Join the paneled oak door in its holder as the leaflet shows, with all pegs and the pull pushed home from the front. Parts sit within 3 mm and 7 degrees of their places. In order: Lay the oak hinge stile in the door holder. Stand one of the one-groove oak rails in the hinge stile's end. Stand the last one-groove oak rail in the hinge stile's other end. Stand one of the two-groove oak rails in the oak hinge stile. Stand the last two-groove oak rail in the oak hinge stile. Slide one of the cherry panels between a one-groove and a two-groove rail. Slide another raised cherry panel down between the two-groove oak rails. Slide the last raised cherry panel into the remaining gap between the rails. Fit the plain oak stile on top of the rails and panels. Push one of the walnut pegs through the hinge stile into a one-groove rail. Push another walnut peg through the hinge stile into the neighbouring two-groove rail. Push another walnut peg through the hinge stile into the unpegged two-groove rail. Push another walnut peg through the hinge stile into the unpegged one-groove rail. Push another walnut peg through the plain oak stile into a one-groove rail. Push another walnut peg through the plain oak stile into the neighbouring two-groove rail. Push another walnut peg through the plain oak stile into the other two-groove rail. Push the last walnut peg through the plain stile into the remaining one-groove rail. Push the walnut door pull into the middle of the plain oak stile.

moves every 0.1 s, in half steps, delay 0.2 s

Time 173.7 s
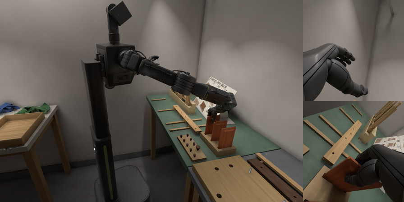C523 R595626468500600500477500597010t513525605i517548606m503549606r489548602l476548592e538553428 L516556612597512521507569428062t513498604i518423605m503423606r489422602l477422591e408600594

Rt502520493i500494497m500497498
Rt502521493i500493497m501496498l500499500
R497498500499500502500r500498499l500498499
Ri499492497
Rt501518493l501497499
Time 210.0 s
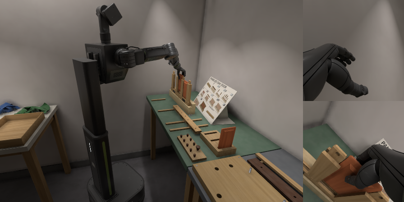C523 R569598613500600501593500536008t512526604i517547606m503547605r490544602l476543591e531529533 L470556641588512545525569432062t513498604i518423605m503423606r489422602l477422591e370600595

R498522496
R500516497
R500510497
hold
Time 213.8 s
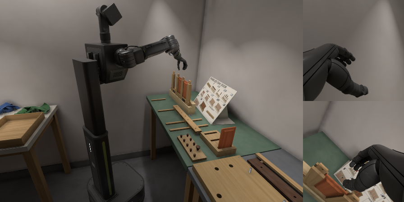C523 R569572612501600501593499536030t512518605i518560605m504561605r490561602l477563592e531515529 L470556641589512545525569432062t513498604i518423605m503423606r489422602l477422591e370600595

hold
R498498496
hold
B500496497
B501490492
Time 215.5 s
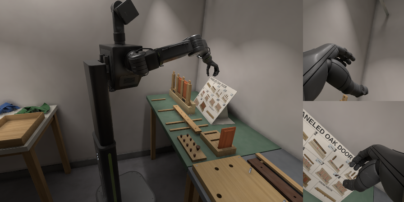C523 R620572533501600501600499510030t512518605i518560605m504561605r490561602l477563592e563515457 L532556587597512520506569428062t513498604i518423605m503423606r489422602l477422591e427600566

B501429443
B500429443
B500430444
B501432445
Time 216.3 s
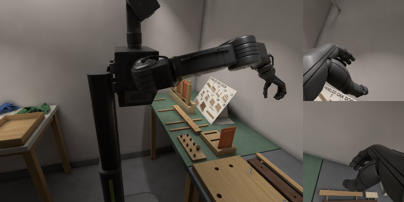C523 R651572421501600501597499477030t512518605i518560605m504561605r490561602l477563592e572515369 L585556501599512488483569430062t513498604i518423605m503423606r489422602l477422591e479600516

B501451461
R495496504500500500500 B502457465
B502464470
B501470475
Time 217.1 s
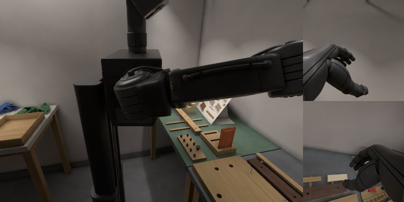C523 R652572353501600501591499459030t512518605i518560605m504561605r490561602l477563592e566515321 L602556443594512469470569434062t513498604i518423605m503423606r489422602l477422591e499600482

hold
hold
hold
hold
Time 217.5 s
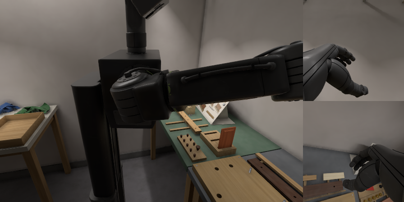C523 R651572351501600500591499458030t512518605i518560605m504561605r490561602l477563592e565515320 L602556442594512468469569435062t513498604i518423605m503423606r489422602l477422591e500600481

hold
hold
hold
hold
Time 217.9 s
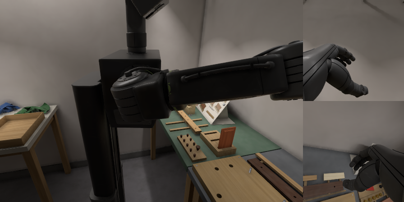C523 R651572351501600501591499458030t512518605i518560605m504561605r490561602l477563592e565515320 L603556442594512468469569435062t513498604i518423605m503423606r489422602l477422591e500600481

L497504500506504502500t500494500i500506500m500505500r500505500l500505501
L498510499512510504500t500488500i500512500m500511500r500511500l500511501
L500520497520520507500t500488500i500512500m500512500r500512500l500512501
L500528497527528510500t500489500i500511500m500512500r500512500l499508499
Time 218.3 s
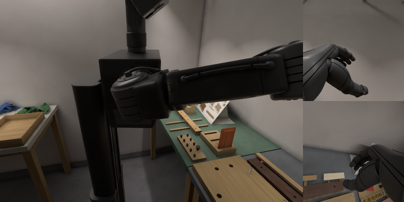C523 R651572351501600500591499458030t512518605i518560605m504561605r490561602l477563592e565515320 L603556442594513468468570436057t513495604i518426605m503425606r489425602l478426592e499599483

L500534497533532512500t500492499i500504499m500502499r500506500
L500536497536534512500t500501500i500501500m500502500r500502500l499499500
L499536494536534512500t500499500i500501500m500502500r500502500l500501500
L499534494536534512500t501491498i500506499m500505499
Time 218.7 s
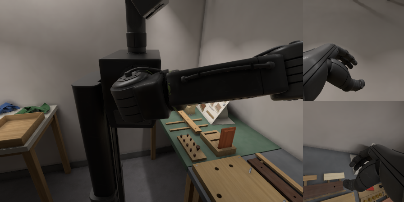C523 R651572351501600500591499458030t512518605i518560605m504561605r490561602l477563592e565515320 L603562441587524457456576453033t513482604i518438605m503436605r489438602l477436592e498589495

L499536494538534513500t500499500i500501500m500502500
L499534494538534513500t500493499i500503500m500503500l500501500
L500536493538534513500t499504501i500498501m500500501
L500534493536534515500
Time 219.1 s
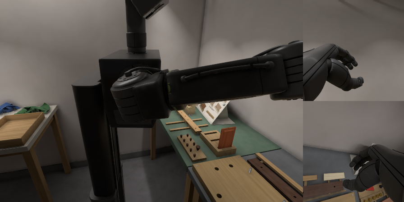C523 R651572351501600500591499458030t512518605i518560605m504561605r490561602l477563592e565515320 L603569440574541447443580482027t513480604i518440605m503440605r489439602l477437592e499576506

L500534493536534515500m500499500
L500534493538534513500
L500534493536534512500
L500536493536534512500
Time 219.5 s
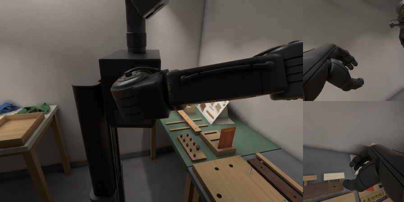C523 R651572351501600500591499458030t512518605i518560605m504561605r490561602l477563592e565515320 L603575439561556444436577507030t512482604i518440605m503440606r489439602l477437592e505563513

L500536493536534512500
L500534493538534513500
L501534496538534513500e559426501
L500534497538534513500
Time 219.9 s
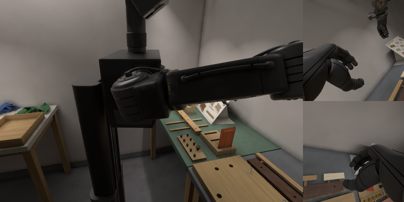C523 R651572351501600500591499458030t512518605i518560605m504561605r490561602l477563592e565515320 L603582437546571446436568535030t512482604i518440605m503439605r489439602l477437592e513552515

L500538497539534514500
L501538496539534514500
L502538494539532514500
L502538491538532513500
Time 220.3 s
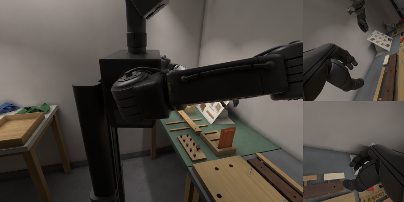C523 R651572351501600500591499458030t512518605i518560605m504561605r490561602l477563592e565515320 L603589437529585456441552562030t512482604i518440605m503439605r489439602l477437592e521543514

L501536488538534513500
L500536487538534513500
L500536487538534513500e561494468
L500536487536534512500e565492463
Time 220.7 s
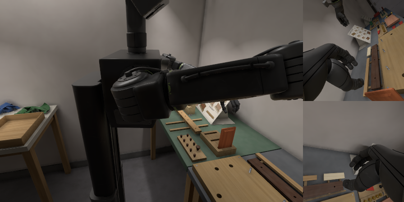C523 R651572351501600500591499458030t512518605i518560605m504561605r490561602l477563592e565515320 L603595436517594469450535579030t512482604i518440605m503439605r489439602l477437592e529543511

L500536487536534512500
L500538487536532512500
L501544488532528511500
L500548490524522508500
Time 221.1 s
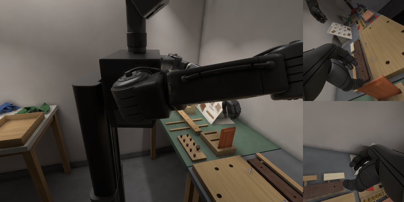C523 R651572351501600500591499458030t512518605i518560605m504561605r490561602l477563592e565515319 L603602435505599487465514593030t512482604i518440605m503439605r489439602l477437592e539541505

L498546493
L495540496507506500500
L496524499
hold
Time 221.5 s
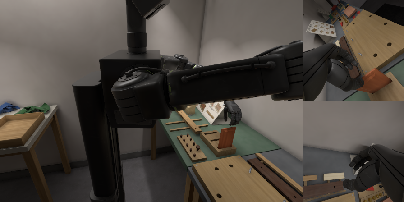C523 R651572351501600500591499458030t512518605i518560605m504561605r490561602l477563592e565515319 L603609434500600499476501597030t512482604i518440605m503439605r489439602l477437592e544543501

hold
hold
hold
hold
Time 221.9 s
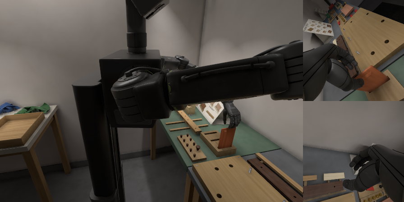C523 R651572351501600500591499458030t512518605i518560605m504561605r490561602l477563592e565515319 L603612434500600500477500597030t512482604i518440605m503439605r489439602l477437592e544544500

L498506499
L498512499
L497524498502500501500
L498534496
L497540498
L498542499
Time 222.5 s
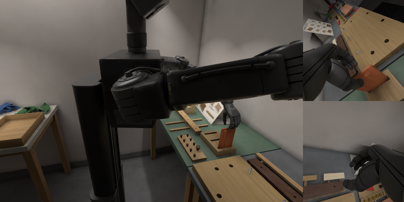C523 R651572351501600500591499458030t512518605i518560605m504561605r490561602l477563592e565515319 L603614434500600500477500597030t512482604i518440605m503439605r489439602l477437592e545546500

L498542499
L497544498
L497536498
L496528499
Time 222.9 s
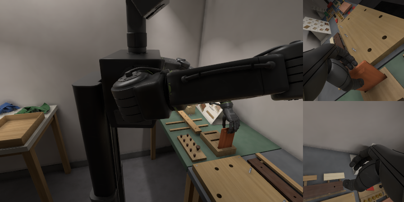C523 R651572351501600500591499458030t512518605i518560605m504561605r490561602l477563592e565515319 L603623434499600500477500597030t512482604i518440605m503439605r489439602l477437592e546549498

hold
hold
L498500499
Lt500497500i500503500m500503500r500503500l500503500e506496495
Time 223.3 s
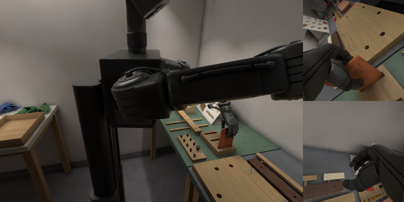C523 R651572351501600500591499458030t512518605i518560605m504561605r490561602l477563592e565515319 L603626434500600500477500597030t512482604i518440605m503439605r489439602l477437592e546551497

Lt500495500i500505500m500505500r500505500l500505500
Li500506500m500505500r500506500
Lt500496500i500506500m500505500r500506500l500505500
Lt500496500i500506500m500505500r500506500l500505500
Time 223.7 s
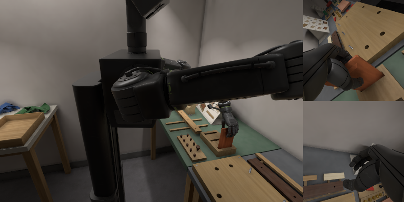C523 R651572351501600500591499458030t512518605i518560605m504561605r490561602l477563592e565515319 L603626434500600500477500597022t512478604i518444605m503444605r489444602l477441592e547551497

Li500506500m500505500r500506500l500505500
Lt500496500i500506500m500505500r500506500l500505500
Lt500496500i500506500m500506500r500506500l500505500
Lt500499500m500506500r500506500l500505500
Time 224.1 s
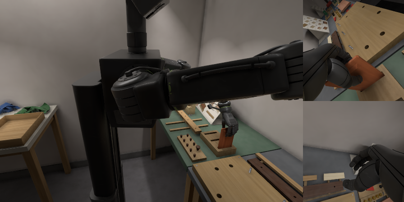C523 R651572351501600500591499458030t512518605i518560605m504561605r490561602l477563592e565515319 L603626434500600500477500597012t513475604i518450606m503449605r489451603l477447592e547550497

Lt500501500i500501500m500506500r500500499l500505500
Lt501494498i500504498m500501499r500502499l500507500
Lt501485496i499506497m500500498r500502499
Lt502480494i499509497m500501498
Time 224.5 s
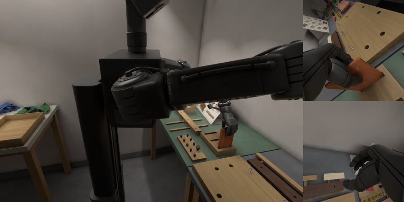C523 R651572351501600500591499458030t512518605i518560605m504561605r490561602l477563592e565515319 L603626434500600500477500597011t512477605i518453606m503454606r489453602l477453592e547550497

Lt502480494i499509497m500503498
Lr501503499
Ll501503499
hold
Lt501482494
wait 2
L497492498
L497484498
L498468499
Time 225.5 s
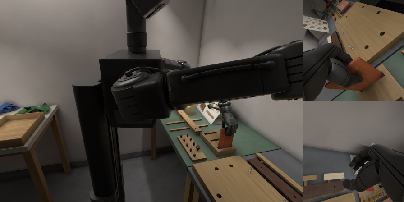C523 R651572351501600500591499458030t512518605i518560605m504561605r490561602l477563592e565515319 L603626434500600500477499597009t513475605i517454606m503453605r490454603l476455592e547550497

L498454499
L497444498
L494438498
L490424497
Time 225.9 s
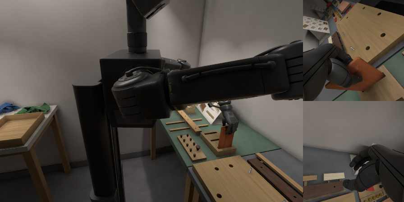C523 R651572351501600500591499458030t512518605i518560605m504561605r490561602l477563592e565515319 L603622434500600500477499597008t513474605i517453606m503453605r490454602l476456592e546548498

L484406498i500511496m500502500r500503499e490456517
L478388499
L473378500
L468374499
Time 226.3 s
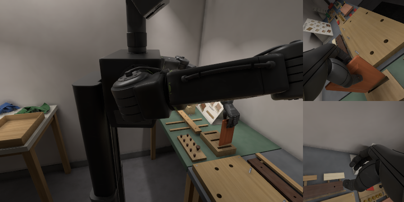C523 R651572351501600500591499458030t512518605i518560605m504561605r490561602l477563592e565515319 L602609434500600500477500597008t514474605i518453606m503453605r489455602l477457592e543541502

L468378499
L473398500
L478422499t499482494l501501500
L488452499
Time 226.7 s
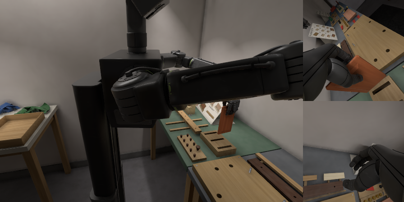C523 R651572351501600500591499458030t512518605i518560605m504561605r490561602l477563592e565515319 L598589434500600500476500597008t514474605i519453606m503453605r489455602l477457592e539534506

L492476497e501488498
Le505494496
hold
hold
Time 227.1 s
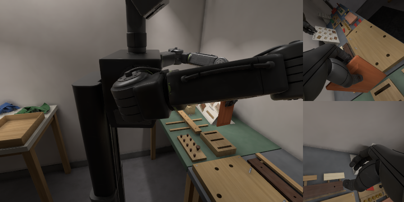C523 R651572351501600500591499458030t512518605i518560605m504561605r490561602l477563592e565515319 L596581434500600500477500597008t514474605i519453606m503453605r489455602l477457592e538532506

Lt498482494
B500502501
B500507506
L497498500 B500515512
B500524519
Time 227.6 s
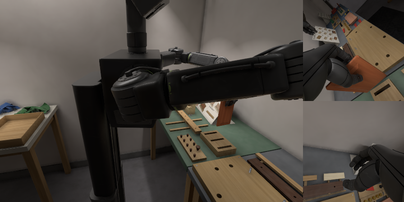C523 R651572352501600501591499459030t512518605i518560605m504561605r490561602l477563592e566515321 L596581434500600501476499597008t514474605i519453606m503453605r489455602l477457592e537532508

B499533525
B499540530
B498546535
B498551540
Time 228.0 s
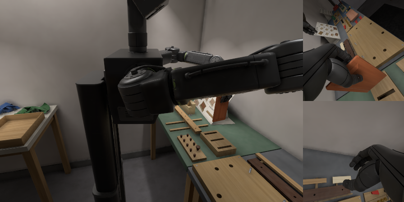C523 R654572373501600501593499464030t512518605i518560605m504561605r490561602l477563592e570515340 L593581452499600501471499596008t514474605i519453606m503453605r489455602l477457592e528532525

B498556544
B498559546
Lt497482494i498511495r501503498l501501499 B497562548
B497563549
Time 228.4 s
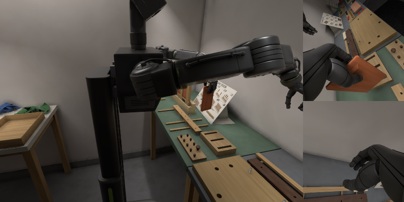C523 R653572417501600501597499476030t512518605i518560605m504561605r490561602l477563592e575515375 L584581488500600500459499591008t514474605i519453606m503453605r489455602l477457592e511532553

B497563549
B497562548
Lm501501499r500502499l501500500 B498560546
L498496493500500500500 B498556543
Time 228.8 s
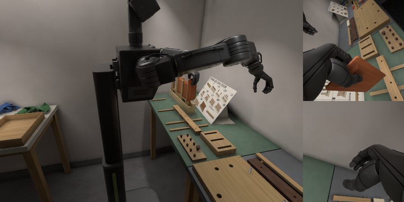C523 R646572469501600501599499490030t512518605i518560605m504561605r490561602l477563592e574515416 L567582530499600500447500585008t513474605i518454606m503454605r490455602l477457592e485532583

B498551540
B498545535
B499539530
B499532525
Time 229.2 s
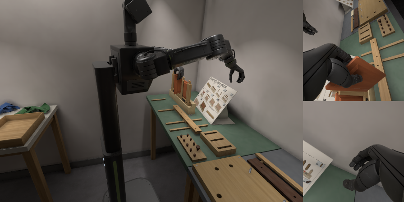C523 R634572513501600501600499502030t512518605i518560605m504561605r490561602l477563592e570515449 L548581563499600500437500577008t512474605i518454606m504453605r489455602l478456592e462532604

B500525519
Li499510496l499501500 B500516513
B500507506
hold
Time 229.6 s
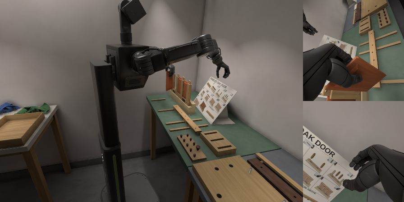C523 R625571535501600501600499509030t512518605i518560605m504561605r490561602l477563592e566515465 L536581580500600500432500573008t512474605i518454606m504453605r489455602l478456592e450532614

hold
L505490506500494500500t499482494m500501500l501502499
L509482529500486500500
L518468556500474500500
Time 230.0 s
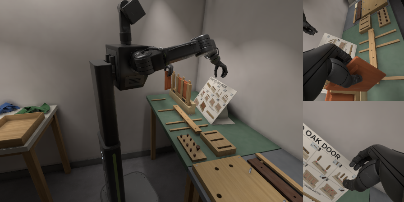C523 R625572536501600501600499509030t512518605i518560605m504561605r490561602l477563592e566515466 L536581580499600500431500573008t512474605i518453606m504453605r489455602l477456592e449532614

L530454574501462498500
L538446583501456498500
L541442585501454498500
L543440587501452498500
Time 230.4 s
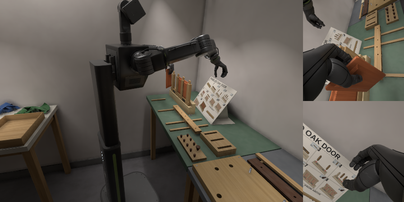C523 R625572537501600501600499509030t512518605i518560605m504561605r490561602l477563592e566515466 L540575592500600500419500559009t512474605i518453606m504453605r489455602l477457592e449530614

L544440592503450500500
L542440594503450500500e532470494
L542442591501452498500
L542440591501452498500
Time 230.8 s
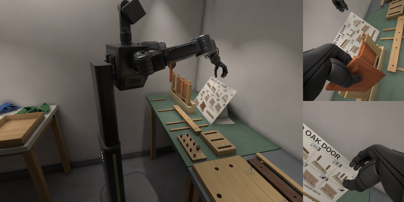C523 R625572536501600501600499509030t512518605i518560605m504561605r490561602l477563592e566515466 L547567605500600500407500538009t512474605i518453606m504453605r489455602l477457592e452527614

L544438592501450498500
L542440591503450500500
L541444585503452500500
L541462573503460500500
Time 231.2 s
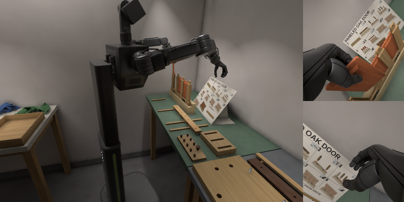C523 R625572537501600501600499509030t512518605i518560605m504561605r490561602l477563592e566515466 L554558621500600499401500511009t512474605i518453606m504453605r489455602l477457592e459523612

L540482557503470500500
L533502537503480500500
L524514518
hold
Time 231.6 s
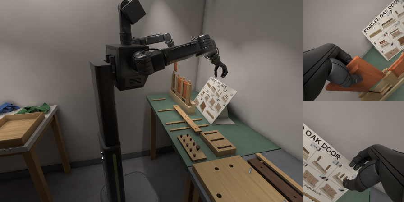C523 R625572537501600501600499509030t512518605i518560605m504561605r490561602l477563592e566515466 L560553633499600499401499490009t512474605i518453606m504453605r489455602l477457592e468520610

L504506498
hold
hold
hold
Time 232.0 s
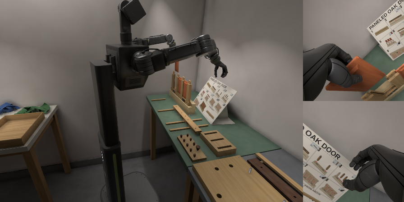C523 R625572537501600501600499509030t512518605i518560605m504561605r490561602l477563592e566515466 L563555635499600500401499486009t512474605i518453606m504453605r489455602l477457592e470521609

Lt500482493r500502499
L500500497502500501500l500501500
L502502501502498507500
L503508502501498508500
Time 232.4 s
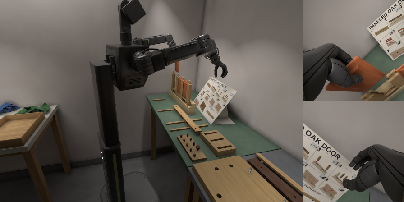C523 R625572537501600501600499509030t512518605i518560605m504561605r490561602l477563592e566515466 L563555635499600500401499487008t513474605i518453606m504453605r489455602l477457592e470521609

L502516501e524498491
L501524498502498504500
L500528497
L497530498
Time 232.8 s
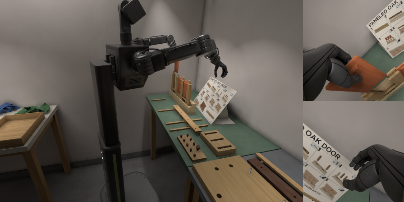C523 R625572537501600501600499509030t512518605i518560605m504561605r490561602l477563592e566515466 L564558636495600501401496485008t513474604i518453606m504453606r489455602l477457592e472521608

L497528498
L497520498500500500500
L498510496
hold
